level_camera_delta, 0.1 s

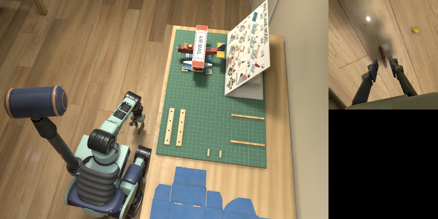R -214 2116 1071, 0 100 0, -95 0 31, 36. Base. Camera 2176, -1 87 50, 100 1 0

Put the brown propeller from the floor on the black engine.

R500504500500499500500 B500500500
